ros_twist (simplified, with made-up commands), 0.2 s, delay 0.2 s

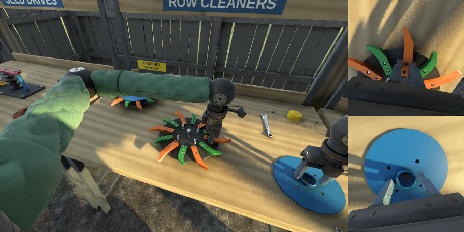R 549 -314 27, 0 0 -100, 0 -100 0, 62. L 599 21 55, 1 0 -100, -100 -1 -1, 19. Base. Camera 143 24 515, 74 25 -63, 31 -95 0

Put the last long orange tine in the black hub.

right_twist: {linear: {x: -0.001, y: -0.003, z: -0.005}, angular: {x: 0.00, y: 0.00, z: 0.00}}
right_gripper: {position: 0.062}
left_twist: {linear: {x: 0.000, y: 0.000, z: 0.000}, angular: {x: 0.00, y: 0.00, z: 0.00}}
left_gripper: {position: 0.000}
cmd_vel: {linear: {x: 0.000, y: 0.000}, angular: {z: 0.00}}
